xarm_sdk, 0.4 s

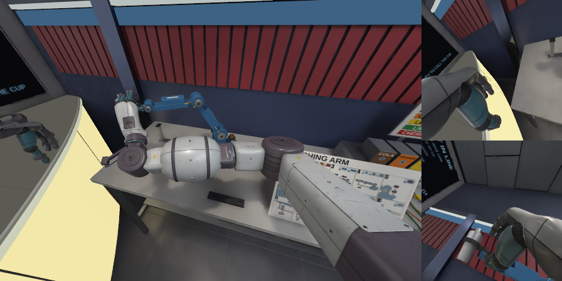R 688 343 1229, 93 32 -20, 20 6 98, 48, tips 22 24 153, 30 92 154, 6 92 154. L 540 641 1114, 0 0 -100, -86 -50 0, 58, tips 21 -19 153, 30 -97 155, 5 -98 154. Base. Head 3 39. Camera 186 4 1483, 78 4 -63, 5 -100 0
right.set_servo_cartesian([687.5, 342.6, 1229.0, 101.8, -0.5, 108.7])
right.set_gripper_position(343)
right.move_thumb(21.6, 23.7, 152.8)
right.move_index(29.7, 92.1, 154.2)
right.move_middle(5.9, 92.0, 154.1)
left.set_servo_cartesian([540.4, 641.0, 1114.0, -179.9, -0.2, -59.7])
left.set_gripper_position(416)
left.move_thumb(21.5, -18.9, 152.9)
left.move_index(29.6, -97.2, 154.5)
left.move_middle(5.4, -97.7, 154.5)
base.move(0.0, 0.0, 0.0)
head.move(3.0, 39.0)

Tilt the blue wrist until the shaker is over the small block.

right.set_servo_cartesian([700.0, 346.6, 1216.7, 101.1, 0.3, 107.9])
right.set_gripper_position(341)
right.move_thumb(21.7, 23.3, 152.8)
right.move_middle(5.9, 91.9, 154.0)
left.set_servo_cartesian([540.6, 640.9, 1114.5, -179.9, -0.1, -59.7])
left.set_gripper_position(413)
left.move_thumb(21.4, -19.1, 152.9)
left.move_index(29.7, -97.7, 154.5)
left.move_middle(5.4, -97.6, 154.4)
